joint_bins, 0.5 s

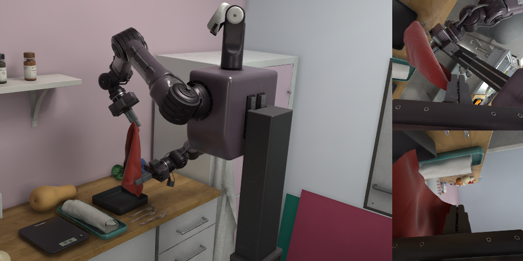R joints 25 39 -65 97 -22 14 30, 414 67 1034, 17 95 -27, -98 18 1, 2. L joints 122 -4 -146 69 -45 90 -73, 467 27 1250, -64 -14 -75, -63 -47 62, 2. Torso joints 933. Base. Camera -739 1156 1708, 60 -75 -27, -77 -64 6

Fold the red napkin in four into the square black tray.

127 128 128 128 129 128 126 7 128 128 128 128 128 128 128 7 128 128 128 128
